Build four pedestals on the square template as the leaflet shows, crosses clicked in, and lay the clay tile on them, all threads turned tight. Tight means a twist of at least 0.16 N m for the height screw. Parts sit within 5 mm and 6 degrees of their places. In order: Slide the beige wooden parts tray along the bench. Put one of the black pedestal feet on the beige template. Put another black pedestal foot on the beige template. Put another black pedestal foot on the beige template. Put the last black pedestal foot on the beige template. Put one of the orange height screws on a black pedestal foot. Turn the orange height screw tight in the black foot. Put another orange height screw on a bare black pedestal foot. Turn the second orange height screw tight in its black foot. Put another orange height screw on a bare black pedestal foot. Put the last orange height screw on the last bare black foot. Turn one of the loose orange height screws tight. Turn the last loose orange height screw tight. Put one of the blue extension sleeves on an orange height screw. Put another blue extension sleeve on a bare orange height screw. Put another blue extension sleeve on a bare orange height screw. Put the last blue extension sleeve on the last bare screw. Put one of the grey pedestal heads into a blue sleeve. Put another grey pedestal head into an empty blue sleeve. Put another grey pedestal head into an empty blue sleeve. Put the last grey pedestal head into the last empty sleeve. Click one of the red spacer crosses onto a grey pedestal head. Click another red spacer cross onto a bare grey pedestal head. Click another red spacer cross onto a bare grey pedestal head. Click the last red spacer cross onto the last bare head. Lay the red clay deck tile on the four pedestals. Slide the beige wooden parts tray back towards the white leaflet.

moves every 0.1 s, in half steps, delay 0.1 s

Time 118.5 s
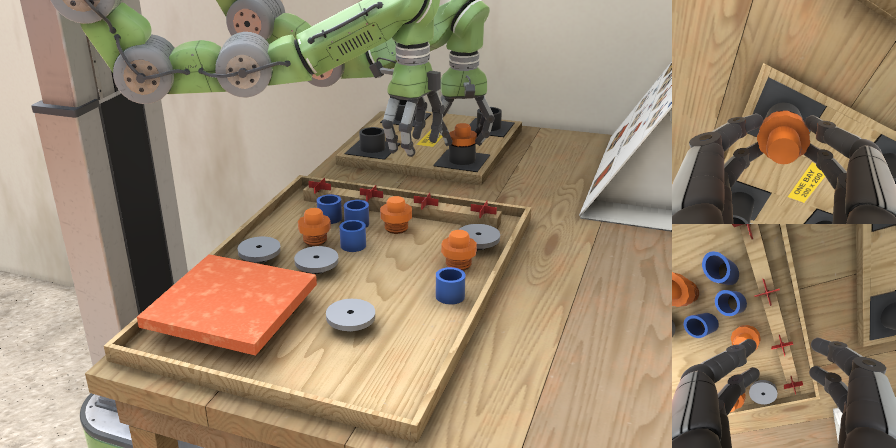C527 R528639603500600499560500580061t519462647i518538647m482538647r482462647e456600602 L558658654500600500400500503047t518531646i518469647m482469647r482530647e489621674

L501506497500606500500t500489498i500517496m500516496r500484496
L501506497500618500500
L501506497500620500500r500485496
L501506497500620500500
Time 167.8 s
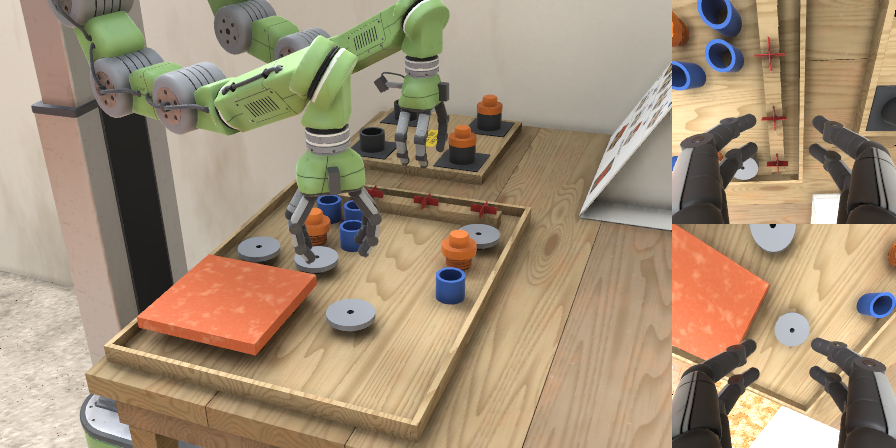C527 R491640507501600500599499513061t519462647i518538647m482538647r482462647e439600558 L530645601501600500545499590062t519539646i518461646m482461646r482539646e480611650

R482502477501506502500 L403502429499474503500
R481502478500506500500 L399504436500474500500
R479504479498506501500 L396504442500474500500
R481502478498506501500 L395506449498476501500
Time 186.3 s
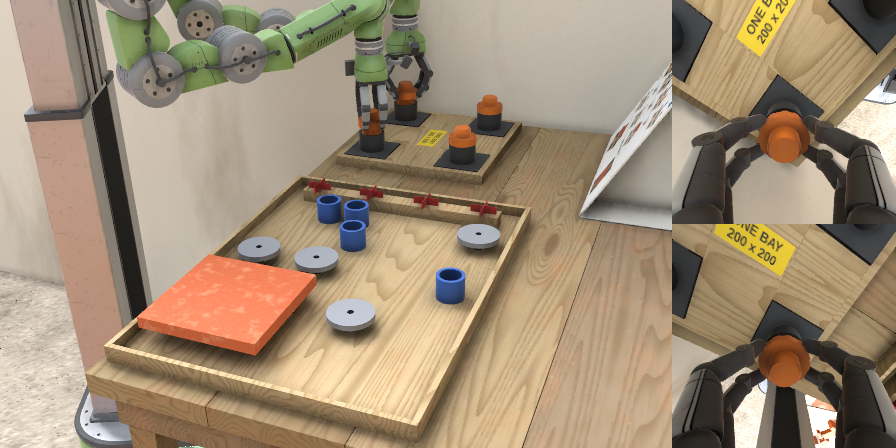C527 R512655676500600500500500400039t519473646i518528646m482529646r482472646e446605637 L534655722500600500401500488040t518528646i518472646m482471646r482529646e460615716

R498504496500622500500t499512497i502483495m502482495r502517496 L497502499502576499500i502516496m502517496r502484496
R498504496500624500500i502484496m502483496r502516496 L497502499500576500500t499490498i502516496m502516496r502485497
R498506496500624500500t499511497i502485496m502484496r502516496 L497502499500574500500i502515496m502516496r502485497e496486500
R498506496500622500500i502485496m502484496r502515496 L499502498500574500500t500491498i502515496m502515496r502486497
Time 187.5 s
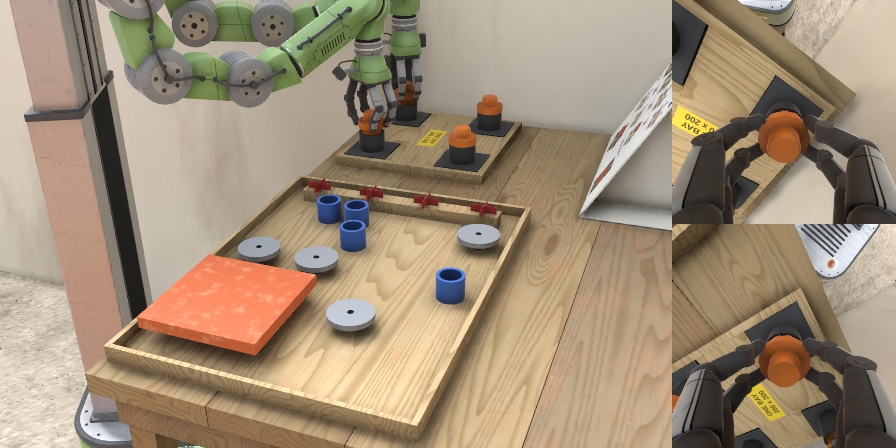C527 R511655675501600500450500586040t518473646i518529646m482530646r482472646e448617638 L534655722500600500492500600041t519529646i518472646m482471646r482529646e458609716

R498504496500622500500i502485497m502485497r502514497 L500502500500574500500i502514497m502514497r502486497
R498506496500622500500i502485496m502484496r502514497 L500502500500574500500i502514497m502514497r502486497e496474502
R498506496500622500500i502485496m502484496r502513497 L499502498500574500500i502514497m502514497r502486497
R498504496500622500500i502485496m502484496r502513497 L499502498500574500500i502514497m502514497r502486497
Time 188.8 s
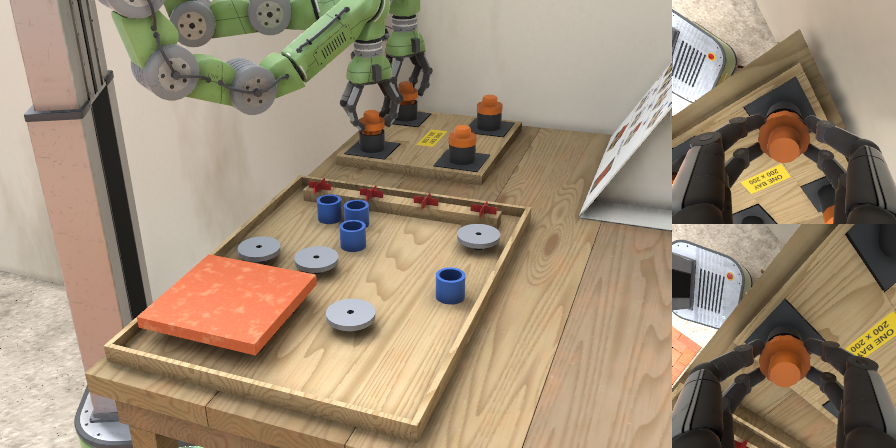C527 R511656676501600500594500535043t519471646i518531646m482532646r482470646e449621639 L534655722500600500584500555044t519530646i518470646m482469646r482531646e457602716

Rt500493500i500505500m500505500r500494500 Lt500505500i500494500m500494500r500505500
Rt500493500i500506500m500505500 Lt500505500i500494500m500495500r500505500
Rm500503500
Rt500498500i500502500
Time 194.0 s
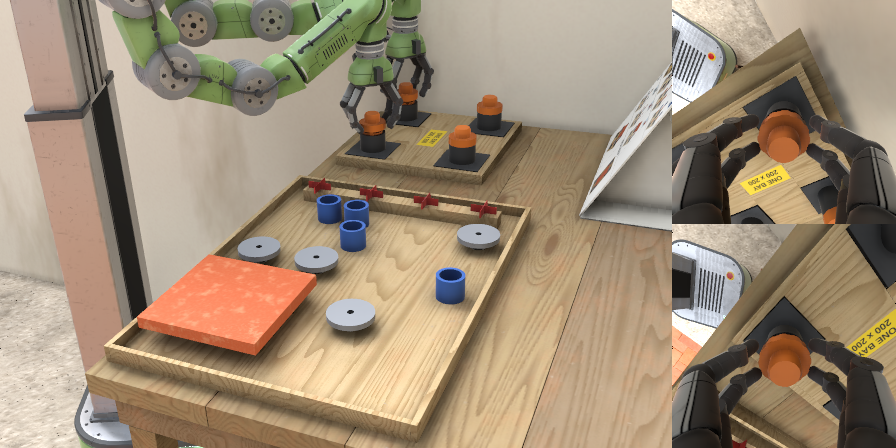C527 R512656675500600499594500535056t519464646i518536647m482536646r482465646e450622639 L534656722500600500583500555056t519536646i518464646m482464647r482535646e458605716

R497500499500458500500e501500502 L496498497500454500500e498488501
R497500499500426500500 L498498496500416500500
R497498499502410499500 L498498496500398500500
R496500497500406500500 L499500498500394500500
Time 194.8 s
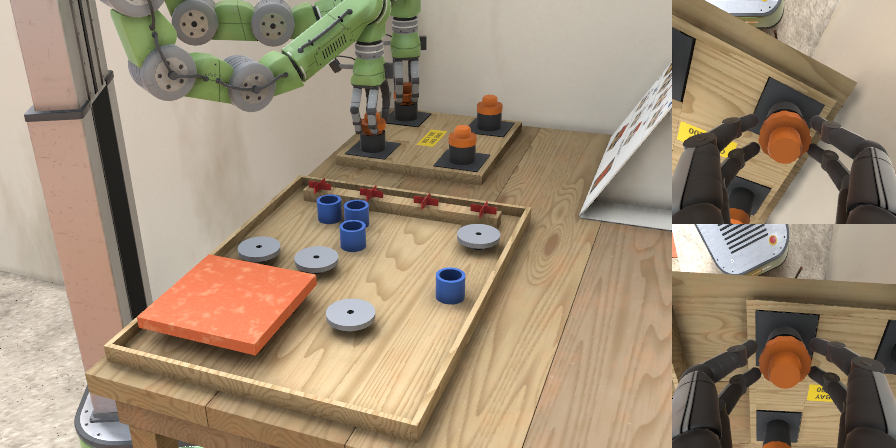C527 R512656675500600500526500597057t518464646i518537647m482536646r482464646e449619638 L534656722500600500491500600057t518536646i518463646m482464647r482536646e458609716

R497500499500406500500 L499498498500394500500
R499500498500408500500 L499498498500394500500
R498500496500408500500 L497498499500394500500
R498498496500406500500t500503500i500497500m500497500r500503500 L499498498500394500500t500497500i500503500m500503500r500497500
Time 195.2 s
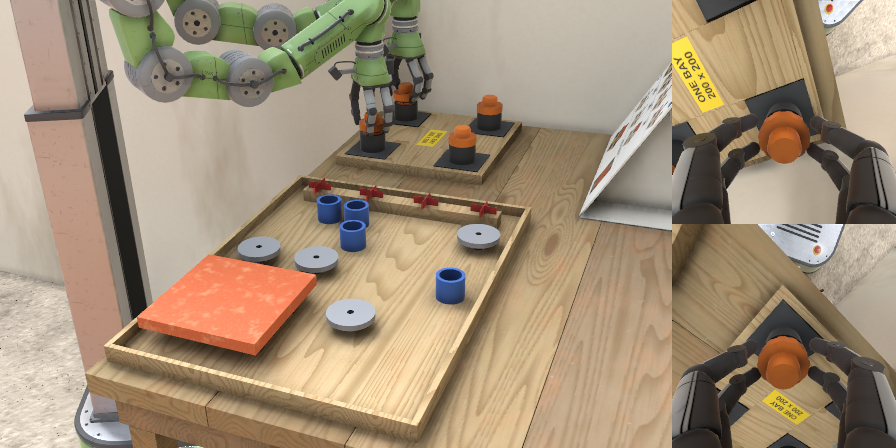C527 R512657675500600500460500592057t518464646i518537647m482536646r482464646e448616638 L534656722500600500425500566057t518536646i518463646m482464647r482536646e459612716

R496498497500406500500t500505500i500495500m500495500r500505500 L497500499500394500500t500495500i500505500m500505500r500495500
R497498499500414500500 L498498496500404500500
R497500499500448500500t500505500i500495500m500495500r500505500 L496500497500440500500t500496500i500505500m500505500r500495500
R499500498t500505500i500495500m500495500r500499500 Lt500496500i500505500m500505500r500495500
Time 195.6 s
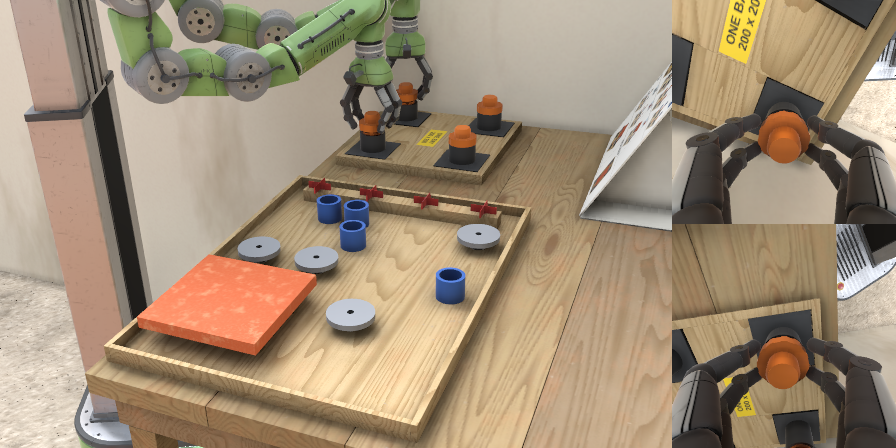C527 R511656675500600500412500548050t518468646i518533647m482533646r482467646e447613637 L534656722500600500400500497049t518532646i518467646m482467647r482532646e460616716

R499500498500498500500i500495500m500501500r500499500 Lt500496500i500505500m500505500
Rt500499500i500495500m500501500 L499498498t500499500i500500501m500500499r500501500
R498500496500508500500t500502500i500497500m500496500r500503500 L499498498500510500500t500497500i500506499m500506499r500494499
R499500498500542500500t500506499i500491498m500490498r500510499 L499500498500546500500t500493498i500512497m500512497r500488497
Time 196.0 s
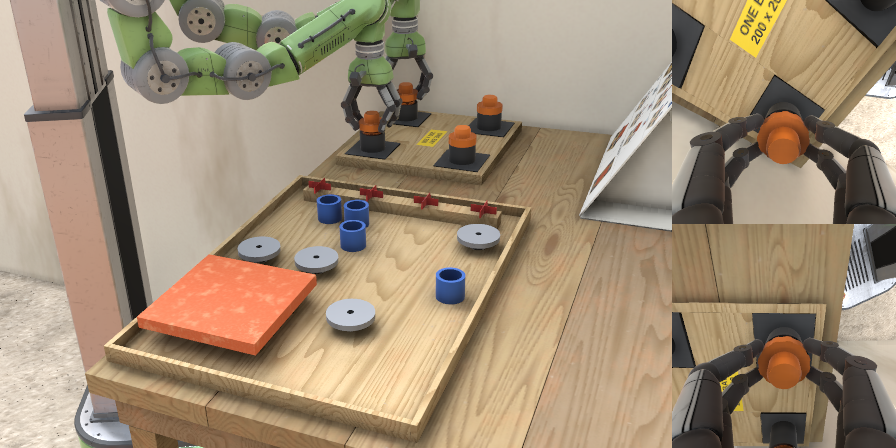C527 R512656675500600500408500540043t518470647i518529647m482532647r482467646e447613637 L534656722500600500401500488044t518530646i518469647m482469647r482530647e460616716

R500500500500576500500t500511498i500486496m500484497r500515497 L499500498500584500500t500490497i500516495m500517496r500483495
R500500500499592498500t500511497i500485495m500483496r500516496 L499500498500602500500i500515496m500515496r500484496
R499500498499594498500 L499500498500606500500
R499500498502594499500 L497500499502606499500t500491498
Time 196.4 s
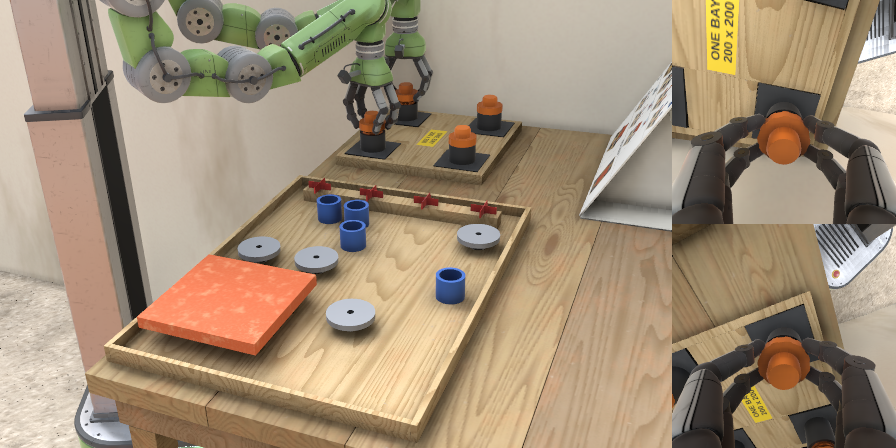C527 R512657676500600499435500576040t518472647i518527646m482530647r482470646e448615638 L534656722500600500407500537041t518529646i518471646m482471646r482529646e460614716

R501500497502594499500i500486496e503506501 L497500499502606499500e496496500
R501500497500594500500 L497500499500606500500
R500500496500594500500 L499498498500608500500
R500500496500594500500 L499498498500608500500
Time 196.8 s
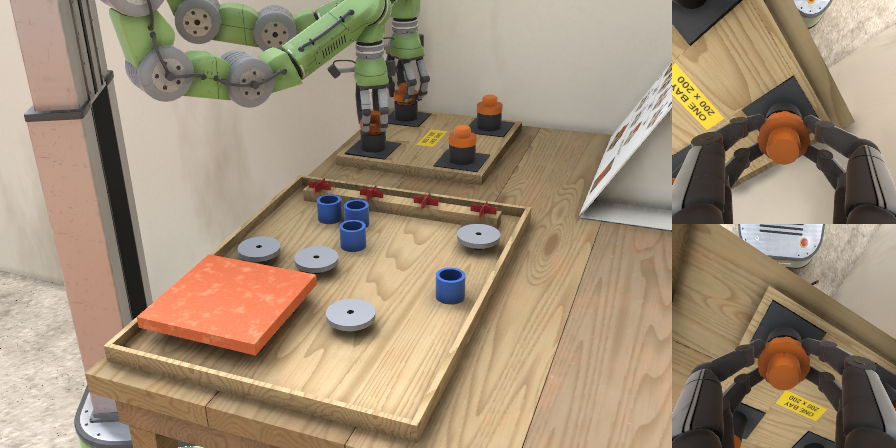C527 R512657676500600500497500600039t518472646i518527646m482530647r482470646e449617638 L534656722500600500458500591041t519529646i518471646m482471646r482529646e459613716

R500500496500594500500 L499500498500606500500
R498502496499594498500 L499500498500606500500
R499502494499594498500 L499500498502606499500
R499500494500594500500 L499500498502606499500
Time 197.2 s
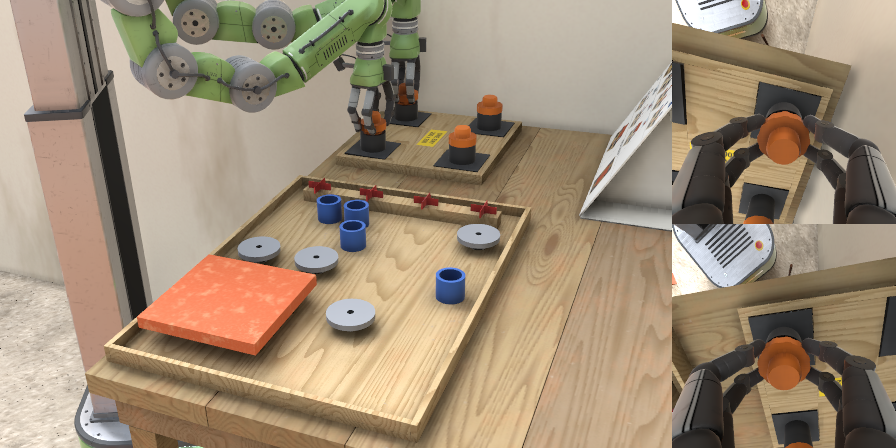C527 R512657676500600500560500580039t518472646i518527646m482530647r482470646e449620638 L534657722500600500533500594041t519529646i518471646m482471646r482529646e459610716

R499500494500586500500 L499498498500596500500
R500502496500552500500e501508502 L499498498500560500500e496472502
R498502496500520500500t500506498i500490498m500489497r500510498 Lt500494499i500510498m500510498r500489498
R497500495t500502500i500497500m500497500r500503500 Lt500498500i500503500m500503500r500497500
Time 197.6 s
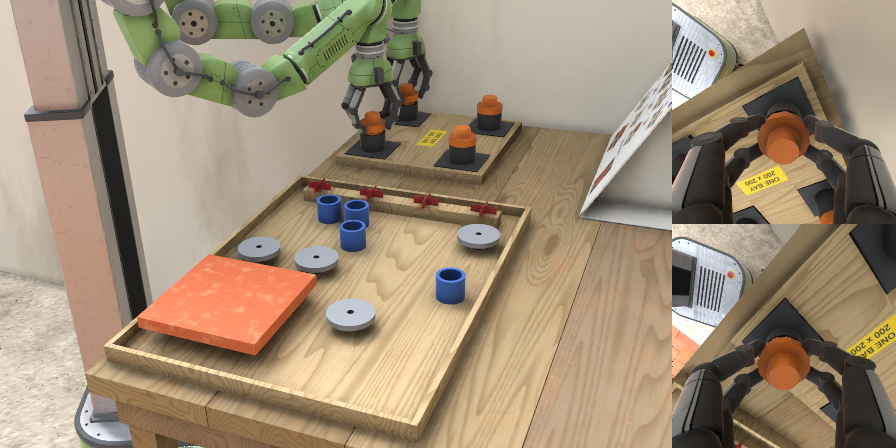C527 R512657676500600500593500536039t518472646i518527646m482530647r482470646e450623639 L534657722500600500583500556041t519529646i518471646m482471646r482529646e458606716

Rt500499500i500501500m500501500r500499500 Lt500501500i500499500m500499500r500501500
Rt500499500i500501500m500501500r500499500 L499498498500500500500t500501500i500499500m500499500r500501500
Rt500498500i500502500m500502500r500498500 Lt500502500i500498500m500498500r500502500
Rt500497500i500502500m500502500r500498500 L497498499t500502500i500498500m500498500r500502500
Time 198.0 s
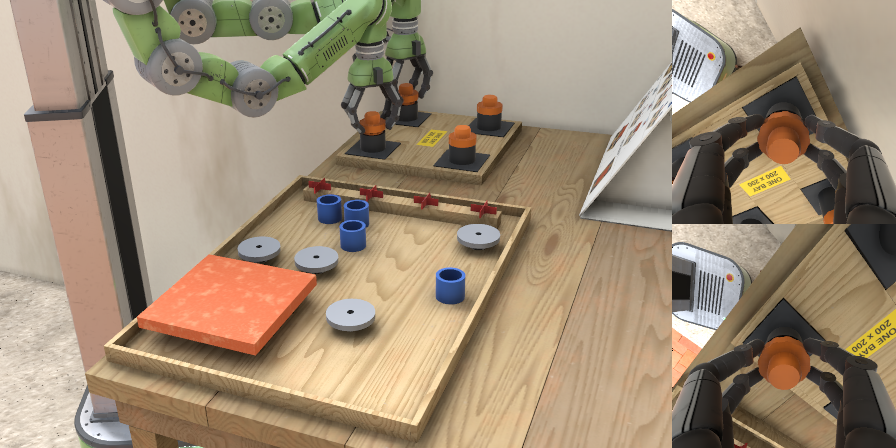C527 R512657675500600500594500534043t519471646i518530646m482532647r482468646e450622639 L534657722500600500583500555045t519530646i518469647m482469647r482531646e458605716

Rt500493500i500506500m500505500r500494500 Lt500505500i500494500m500495500r500506500
Rt500492500i500507500m500504500r500496500 Lt500505500r500505500
R499498498t500495500i500507500 Li500496500
Ri500503500
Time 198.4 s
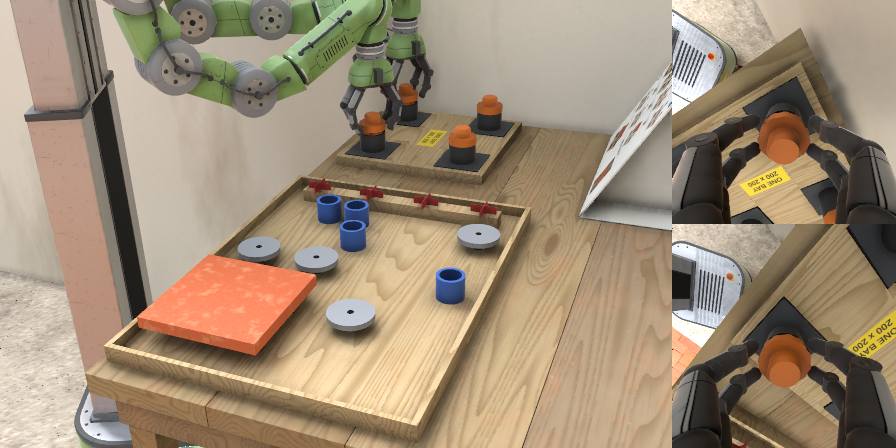C527 R512657675500600500594500534056t519464646i518535646m482536647r482464646e450623638 L534657722500600500583500555054t519535646i518465647m482465647r482535646e458605716

R497498499500490500500 L499498498500490500500
R497498499500458500500t500501500i500499500 L499498498500454500500
R497498499500426500500 L498498496500416500500
R497500499500408500500 L498500496500398500500
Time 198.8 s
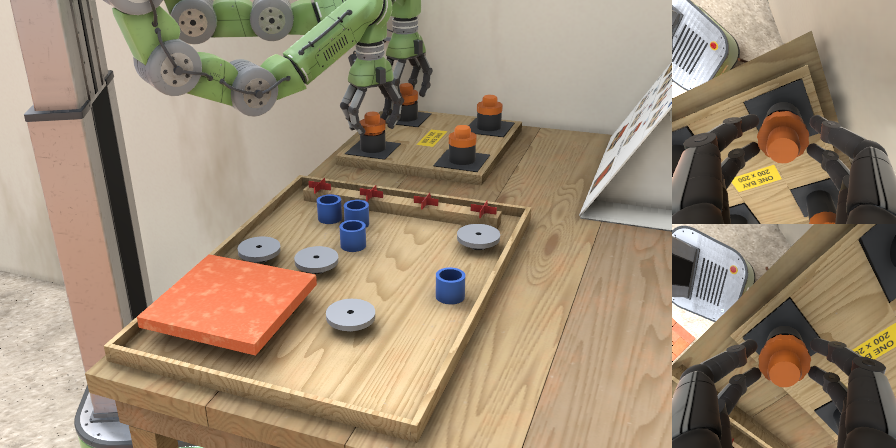C527 R512657675500600500585500552058t519463646i518537646m482536647r482464646e450622638 L534656722500600500570500572056t519536646i518464647m482464646r482536646e458605716

R496500497500406500500 L498498496500394500500
R499500498500406500500 L499498498500394500500
R499500498500406500500 L499498498500394500500
R497498499500406500500 L497500499500394500500
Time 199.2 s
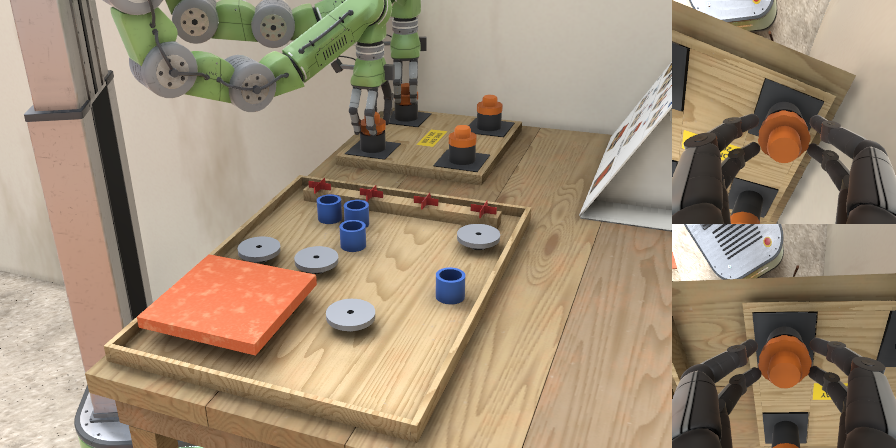C527 R512657675500600500534500594058t519464646i518537647m482536647r482464646e449620638 L534656722500600500501500600056t519536646i518464647m482464646r482536646e459609716

R496498497500406500500 L497500499500394500500
R496500497500406500500 L497498499500394500500
R499498498500408500500 L499498498500394500500
R499500498500408500500 L498500496500394500500
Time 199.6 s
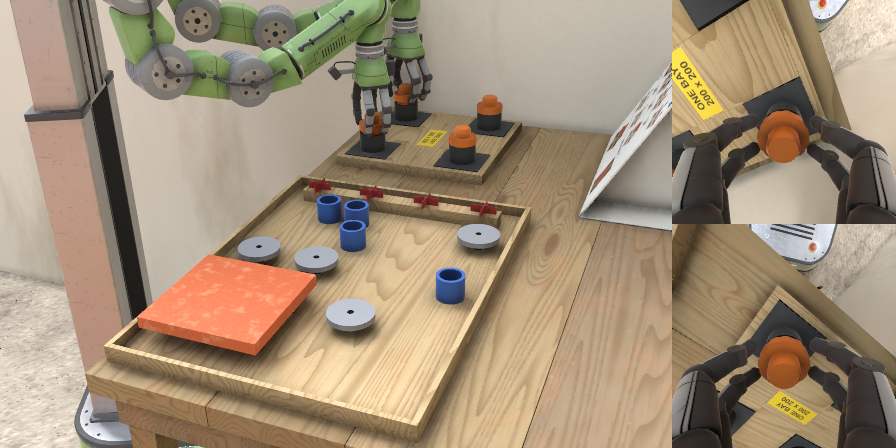C527 R512657675500600499467501594058t519464646i518537647m482536647r482464646e448617638 L534656722500600500431500573056t519536646i518464647m482464646r482536646e459613716

R499500498500406500500t500503500i500497500m500497500r500503500 L499498498500394500500t500497500i500503500m500503500r500497500
R497500499500406500500t500505500i500495500m500495500r500505500 L499498498500394500500t500495500i500505500m500505500r500495500
R496498497500416500500 L497498499500404500500
R496498497500448500500t500505500i500495500m500495500r500505500 L497498499500440500500t500495500i500505500m500505500r500495500
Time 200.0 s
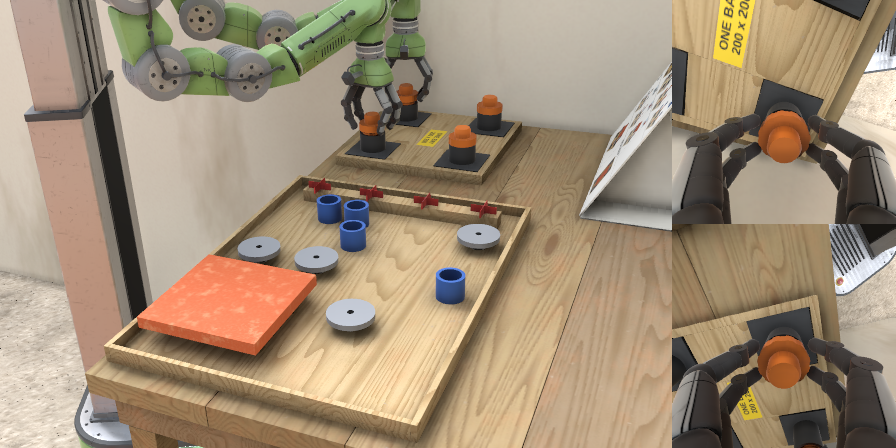C527 R512657675500600499416500554051t519467646i518534647m482534647r482467647e448614637 L534657722500600500400500505050t519533646i518467647m482466647r482533646e460616716

R499498498502480499500t500505500i500495500m500495500r500505500 Lt500496500i500505500m500505500r500495500
Rt500505500i500495500m500495500r500499500 Lt500496500i500501500m500505500r500495500
Rt499500500i500495500m500500499r500499500 Lt500499500i500502500m500501500r500499500
R499500498500510500500t500502499i500496499m500495499r500505499 L499500498500510500500t500496499i500508498m500507498r500493498
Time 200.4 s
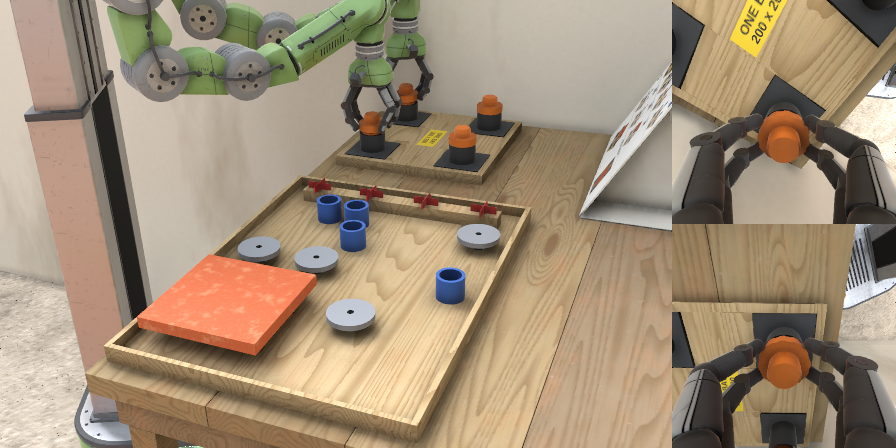C527 R512657675500600500408500540044t519471647i518530647m482531647r482468647e447613637 L534656722500600500401500488045t519530647i518469647m482470647r482530647e461617716

R499500498500542500500t500507498i500490497m500489497r500512497 L498500496500546500500t500492498i500514497m500513497r500487497
R499500498500574500500t500512497i500486496m500483496r500517496 L498500496502584499500t500490498i500517496m500516496r500484496
R499500498500592500500i500486496 L496500497502604499500t499490497
R499500498500594500500 L497500499500606500500i500515496m500514496
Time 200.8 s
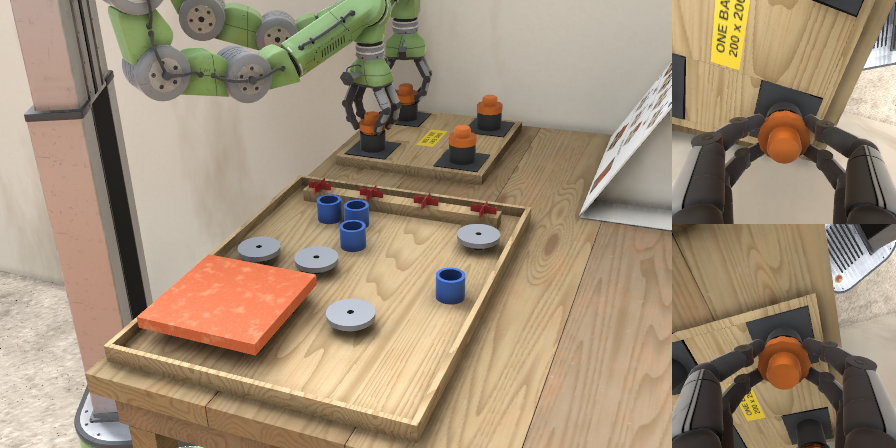C527 R512657675500600500428500570041t519472646i518529646m482530646r482470646e448615637 L534657722500600500404500528042t519529646i518471646m482472646r482529646e460616716

R499500498500594500500 L497500499500606500500
R499500498500594500500 L497500499500606500500
R499500498500594500500e501506502 L499500498500606500500e498496501
R501500497499594498500 L499500498500606500500
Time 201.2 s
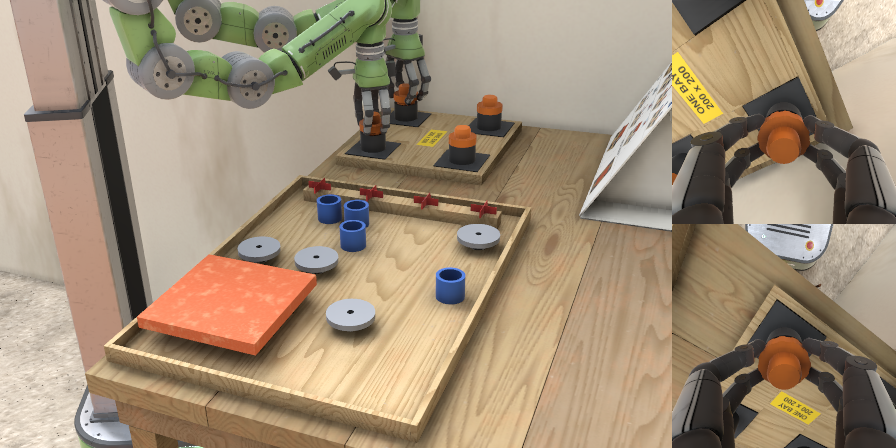C527 R512657676500600500488500599041t519472646i518529646m482530646r482471646e449618638 L534657722500600500450500587041t519529646i518471646m482471646r482529646e459614716

R500500496500594500500 L497500499500606500500
R500500496500594500500 L497500499500606500500
R500500496500594500500 L499500498502606499500
R498500496499594498500 L499500498502608499500
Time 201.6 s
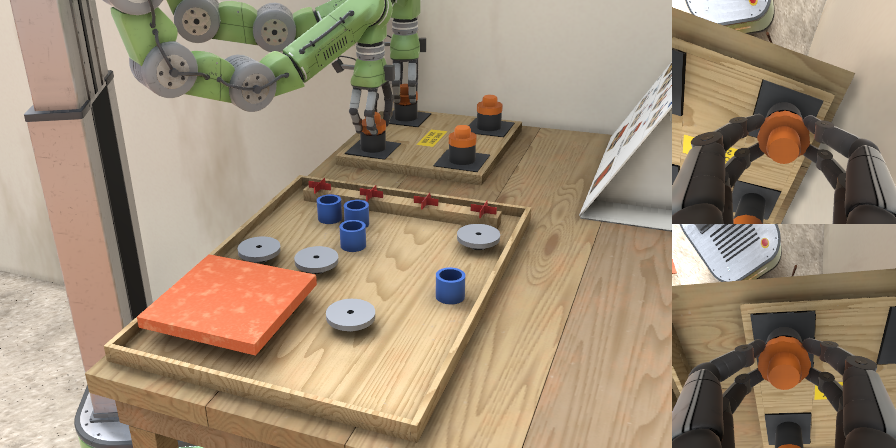C527 R512657676500600500553500585040t519472646i518529646m482530646r482471646e449619638 L534657722500600500524500597041t519529646i518471646m482471646r482529646e459612716

R497502495499594498500 L499500498500608500500
R500500496500586500500e501512502 L499500498500596500500e494468501
R500500496500554500500 L499500498500558500500
Rt500507499i500490498m500489498r500510498e488472495 L499498498502522499500t500493499i500510498m500510498r500490498
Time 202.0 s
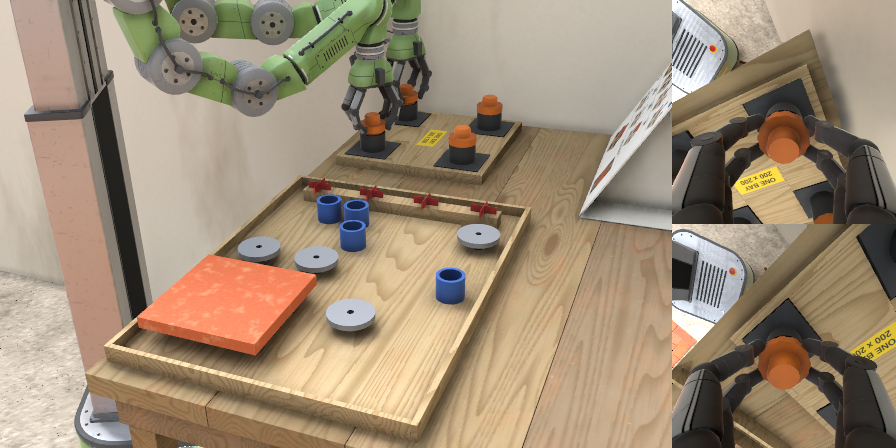C527 R512657676500600500593500538040t519472646i518529646m482530646r482471646e450622639 L534657722500600500581500558041t519529646i518471646m482471646r482529646e458607716

Rt500502500i500497500m500497500r500503500 Lt500498500i500503500m500503500r500497500
Rt500499500i500501500m500501500r500499500 Lt500501500i500499500m500499500r500501500
Rt500499500i500501500m500501500r500499500 Lt500501500i500499500m500499500r500501500
Rt500498500i500502500m500502500r500498500 Lt500502500i500498500m500498500r500502500
R498500496t500498500i500502500m500502500r500498500 Lt500502500i500498500m500498500r500502500
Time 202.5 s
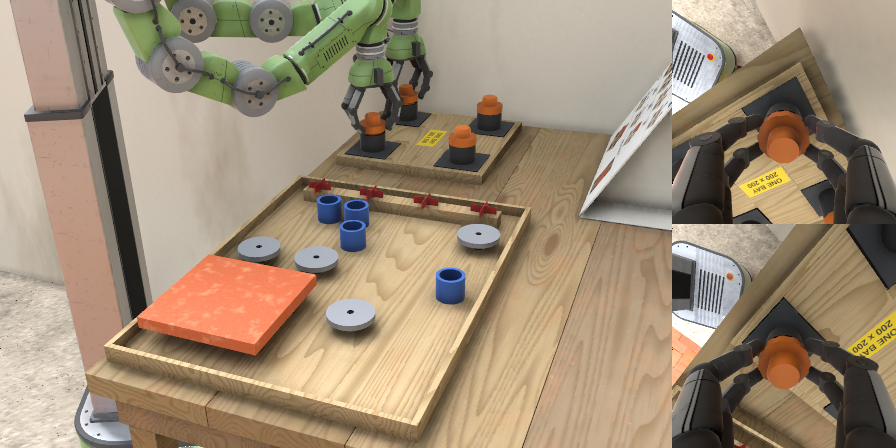C527 R512657675500600500594500534044t519470646i518531646m482532647r482469647e450622639 L534657722500600500583500555045t519530646i518469647m482469646r482530647e458606716

Rt500494500i500506500m500505500r500495500 Lt500506500i500495500m500495500r500506500
Rt500493500i500506500m500504500 Li500494500m500494500
Rt500495500 Li500496500m500496500
Ri500502500
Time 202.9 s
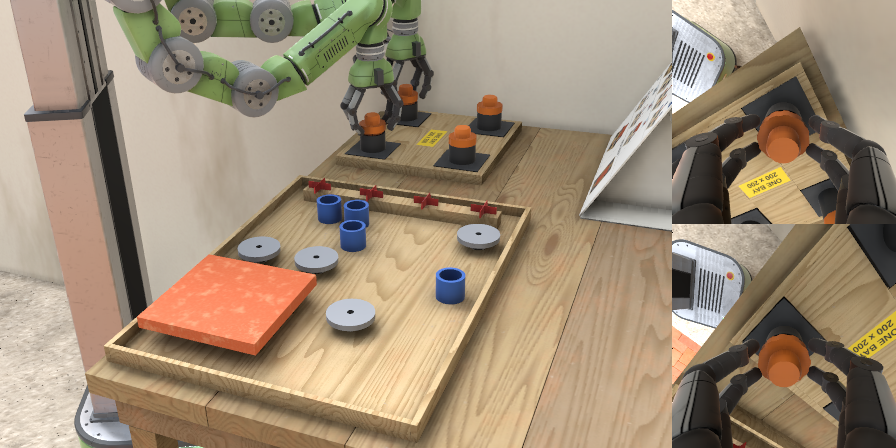C527 R512657675500600499594500535056t519464646i518536646m482535647r482465647e450622639 L534657722500600500583500555055t519535646i518464647m482465646r482535647e458606716

R497498499500492500500m500501500 L496498497500490500500
R497498499500460500500 L498498496500454500500
R497500499502426499500 L498498496500416500500
R497500499500408500500 L499498498500398500500
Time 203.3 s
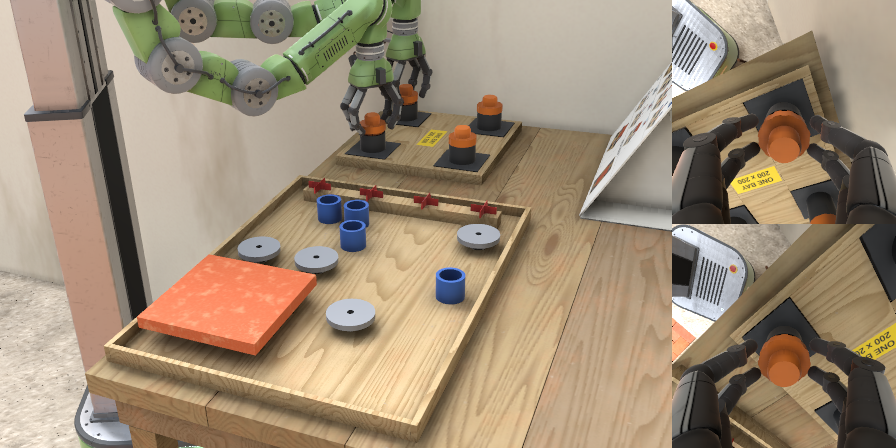C527 R512657675500600499586500552058t519463646i518537646m482536647r482464647e450622639 L534657722500600500570500572057t519536646i518463647m482464646r482536647e458607716

R498498496500406500500 L497498499500394500500
R497498499500406500500 L499498498499394498500
R497500499500406500500 L499500498500394500500
R497500499500406500500 L499500498500394500500
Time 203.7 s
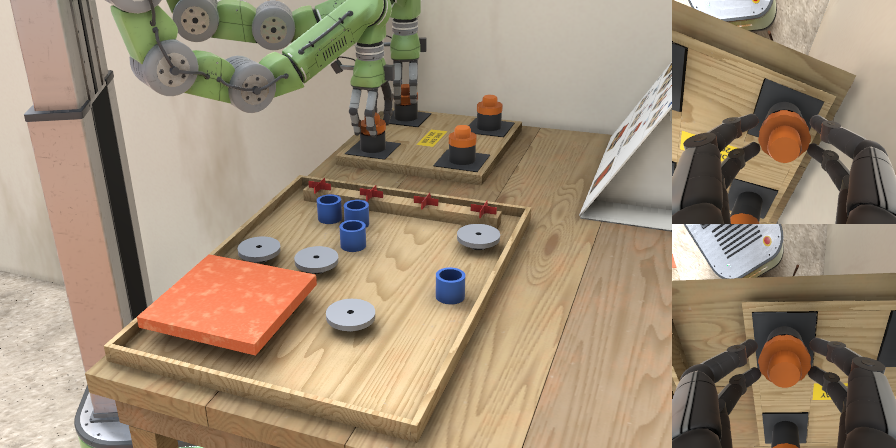C527 R512657675500600500534500594058t519463646i518537646m482536647r482464647e449620638 L534657722500600500501500600057t519536646i518463647m482464646r482536647e459610716

R499498498500406500500 L497498499500394500500
R498498496500408500500 L496498497500394500500
R496500497500408500500 L497498499500394500500
R499500498500406500500 L499498498500394500500
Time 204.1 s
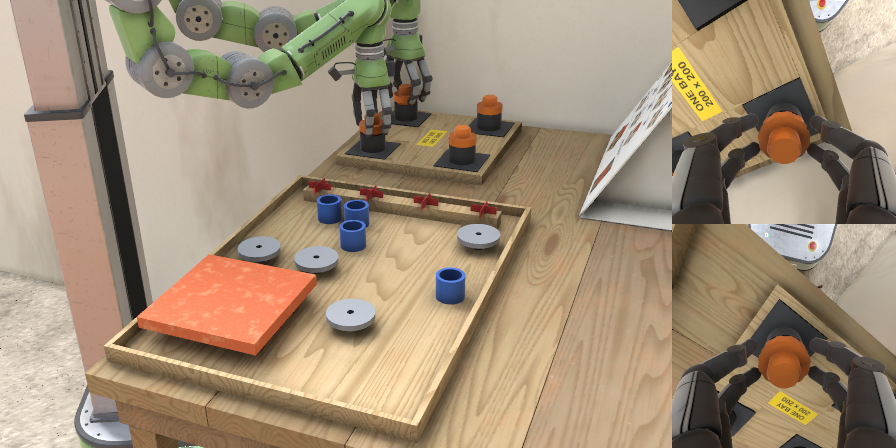C527 R512657675500600500468501595058t519463646i518537646m482536647r482464647e448617638 L534657722500600500431500573057t519536646i518463647m482464646r482536647e459614716

R499500498500406500500t500503500i500497500m500497500r500503500 L499498498499394498500t500497500i500503500m500503500r500497500
R499498498500406500500t500505500i500495500m500495500r500505500 L499500498500394500500t500495500i500505500m500505500r500495500
R496498497500414500500 L499498498500404500500
R497498499500448500500t500505500i500495500m500495500r500505500 L497498499500440500500t500495500i500505500m500505500r500495500
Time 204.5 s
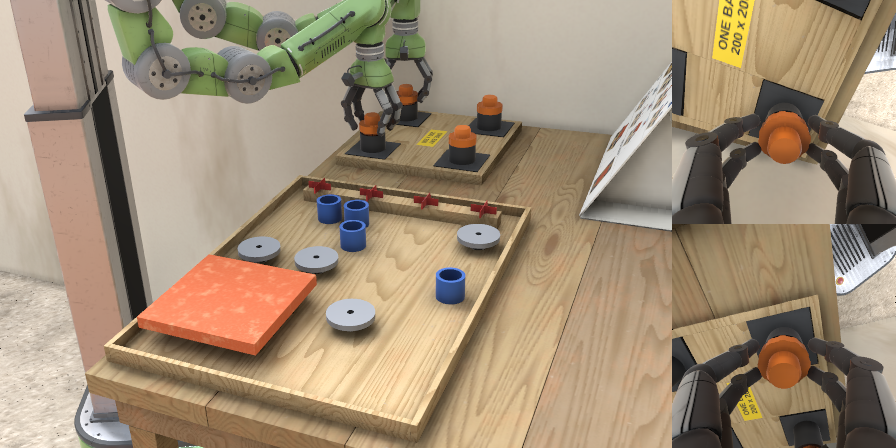C527 R512657675500600500416500554052t519466647i518534646m482533647r482467647e448615637 L534657722500600500400500505051t519533646i518466647m482467647r482534647e460617716

R499498498500482500500t500505500i500495500m500495500r500505500 Lt500496500i500505500m500505500r500495500
Rt500505500i500495500m500495500r500499500 Lt500496500i500505500m500505500r500495500
Rt499500500i500495500m500499500r500499500 Lt499500500i500501500m500501500r500499500
R497500499500508500500t500502499i500497499m500496499r500504499 L498500496500510500500t500496499i500506498m500506498r500494498
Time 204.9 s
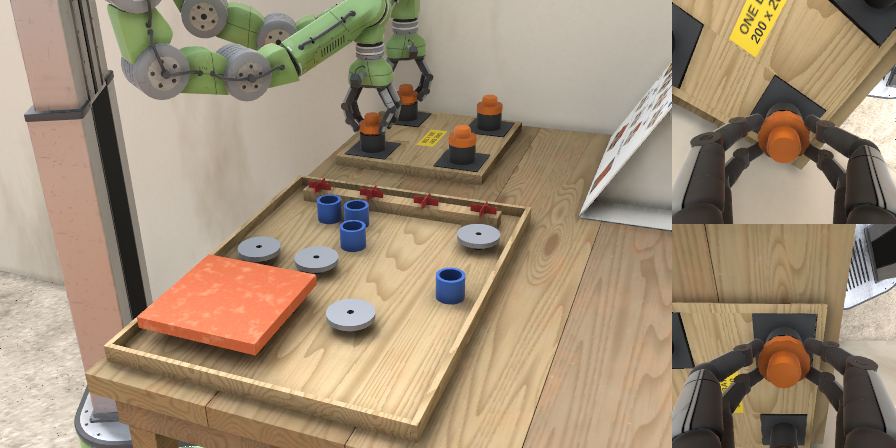C527 R512657675500600499408500540044t519470647i518530647m482531647r482468647e447614637 L534657722500600500401500488044t519530647i518470647m482469647r482530647e461617716

R497500499500542500500t500507498i500491498m500490498r500511498 L498500496500546500500t500492498i500512497m500512497r500488497
R500502500500576500500t500512497i500487496m500484496r500517496 L498502496502584499500t500489497i500516496m500516496r500484496
R499500498500592500500t500512497i500486496 L497500499502602499500
R499500498500594500500m500484496 L497500499500606500500
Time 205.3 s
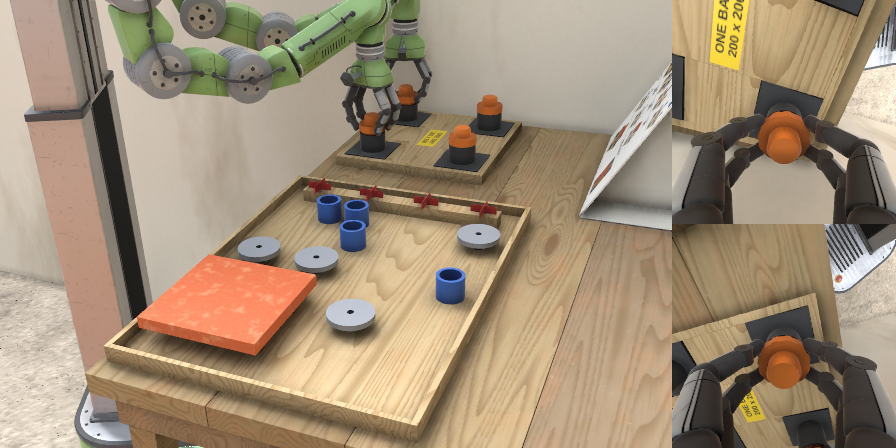C527 R512658676500600499429500570041t519472646i518529646m482530647r482471646e448615638 L534657722500600500404500528042t519529646i518471646m482471646r482529646e460617716

R501500497499594498500 L497500499500606500500
R499500498499594498500m500484496 L499500498500606500500
R499500498502594499500 L499500498500606500500
R499500498502594499500e500504500 L499500498500608500500e498494501
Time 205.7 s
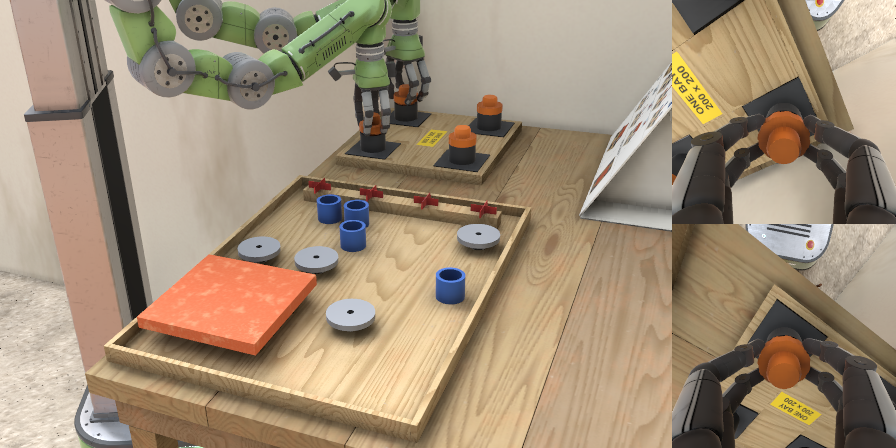C527 R512658676500600499488501599041t519472646i518528646m482530646r482471646e449618638 L534657722500600500450500586041t519529646i518471646m482471646r482529646e459614716

R500500496500594500500 L499500498502608499500
R500500496500592500500 L499500498502606499500
R500500496500594500500 L497500499500606500500
R498500496500594500500 L497500499500606500500
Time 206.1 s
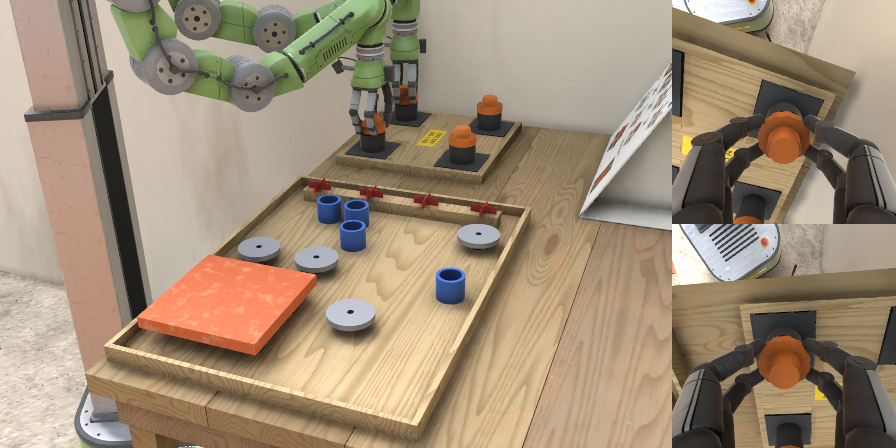C527 R512658676500600500553500585041t519472646i518528646m482530646r482471646e449620638 L534658722500600500524500597041t519529646i518471646m482471646r482529646e459613716

R498500496499594498500 L499500498500606500500
R498500496499586498500 L499500498502596499500
R498500496500554500500 L499500498502560499500
Rt500507499i500490498m500488498r500510498e503504501 Lt500493499i500510498m500510498r500490498e496482502
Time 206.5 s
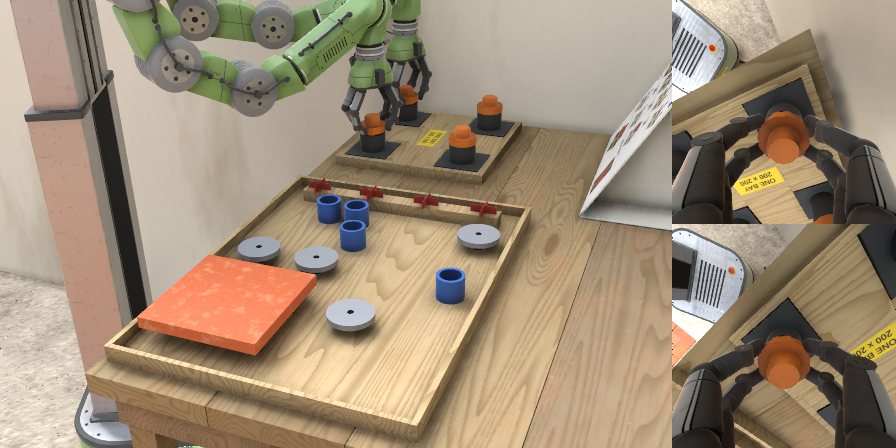C527 R512658676500600499593500538041t519472646i518528646m482530646r482471646e450622639 L534658722500600500581500558041t519529646i518471646m482471646r482529646e458610716

Rt500502500i500497500m500497500r500503500 L499498498t500498500i500503500m500503500r500497500
Rt500499500i500501500m500501500r500499500 L497498499500500500500t500501500i500499500m500499500r500501500
Rt500499500i500501500m500501500r500499500 Lt500501500i500499500m500499500r500501500
Rt500498500i500502500m500502500r500498500 L499498498t500502500i500498500m500498500r500502500
Rt500498500i500502500m500502500r500498500 Lt500502500i500498500m500498500r500502500
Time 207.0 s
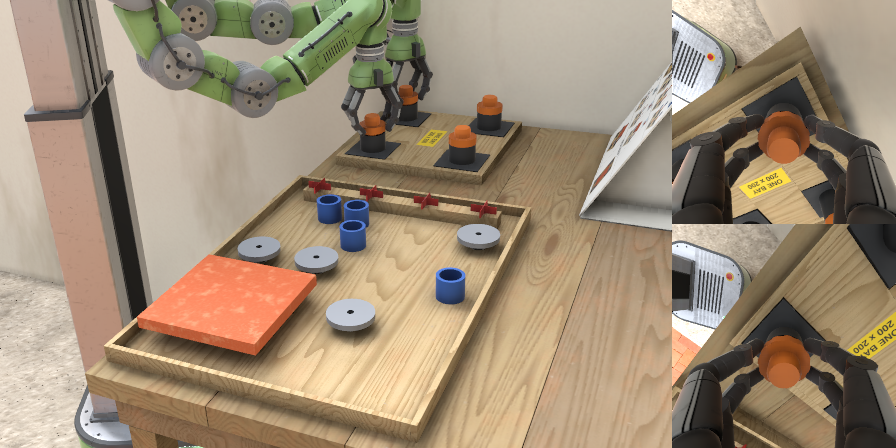C527 R512658675500600500594500534045t519470646i518531646m482532647r482469647e450623639 L534658722500600500584500555045t519531646i518469647m482469646r482531647e458607716

R498498496t500494500i500506500m500506500r500495500 Lt500506500i500494500m500495500r500506500
Rt499493500i500506500m500505500 Lt500505500i500494500m500495500r500505500
Rt499495500m500503500 Li500496500m500496500
Ri500502500r500498500
R497500499500492500500 L497498499500490500500
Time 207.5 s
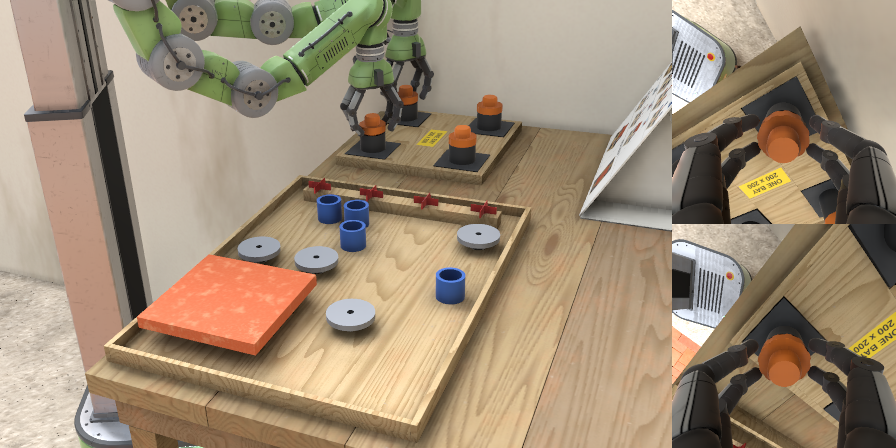C527 R512658675500600500594500535057t518463646i518536646m482536647r482465647e450623638 L534658722500600500583500555056t519536646i518464647m482464646r482536647e458607716

R497500499500458500500 L499498498500452500500
R497498499500426500500 L498498496500416500500
R497498499500410500500 L498500496500398500500
R497500499500406500500 L496500497500394500500
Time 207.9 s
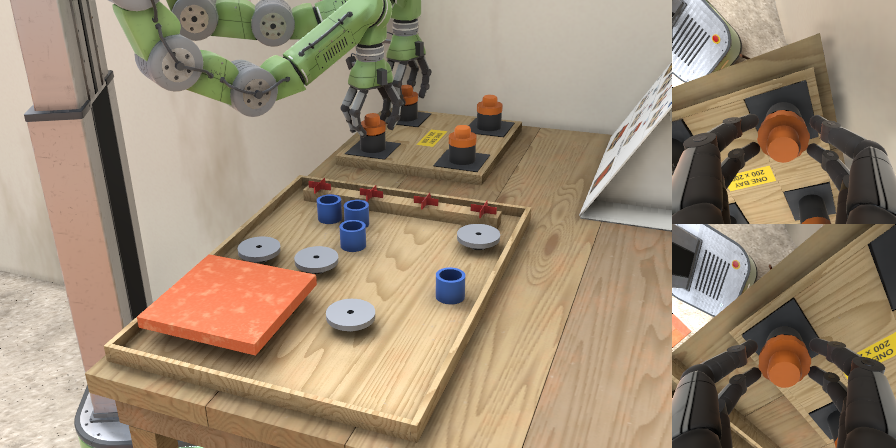C527 R512658675500600499581500559058t518463646i518537646m482536647r482464647e449622638 L534657722500600500562500578056t519536646i518464647m482464646r482536647e458609716

R499500498500406500500 L497500499500394500500
R498500496500406500500 L499498498500394500500
R499498498500406500500 L499498498500394500500
R497498499500406500500 L499498498500394500500
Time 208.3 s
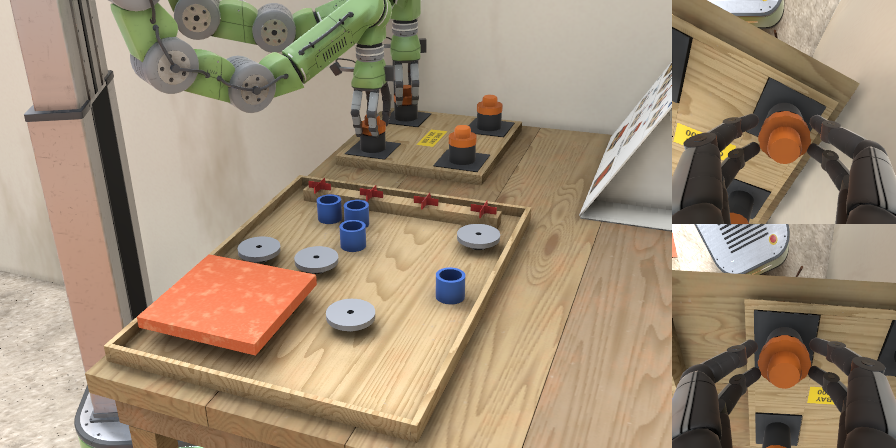C527 R512658675500600499526501597058t518463646i518537646m482536647r482464647e449620638 L534658722500600500491500600056t519536646i518464647m482464646r482536647e459612716

R497498499500406500500 L497500499500394500500
R496500497500406500500 L499498498500394500500
R498500496500406500500 L497500499500394500500
R499498498500406500500t500503500i500497500m500496500r500503500 L499498498500394500500t500497500i500503500m500503500r500497500
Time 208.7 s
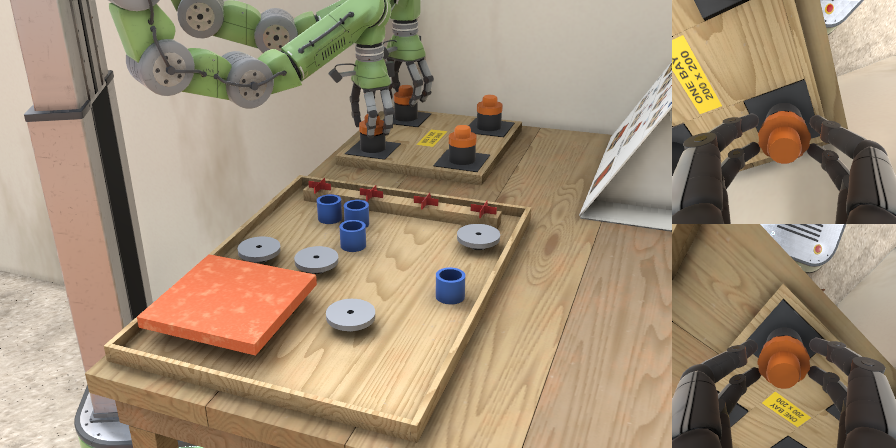C527 R512658675500600499460501591058t518463646i518537646m482536647r482464647e448617638 L534658722500600500425500566056t519536646i518464647m482464646r482536647e460615716

R499498498500408500500t500505500i500495500m500495500r500505500 L497498499500394500500t500495500i500505500m500505500r500495500
R499500498500416500500m500495500 L499498498500404500500
R497500499500448500500t500505500i500495500m500495500r500505500 L497498499502440499500t500495500i500505500m500505500r500495500
Rt500505500i500495500m500494500r500505500 Lt500495500i500505500m500505500r500495500
